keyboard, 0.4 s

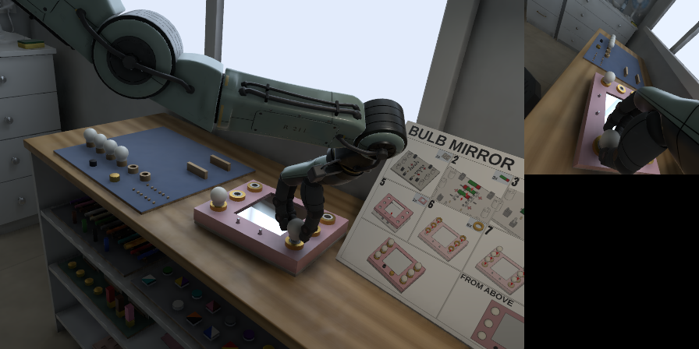R 103 419 676, 0 100 0, -54 0 84, 26, tips 19 34 149, 31 78 149, 8 79 149, -13 51 68. Base. Camera 498, 4 43 90, 100 -9 0

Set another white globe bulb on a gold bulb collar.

> f1 e5 x15
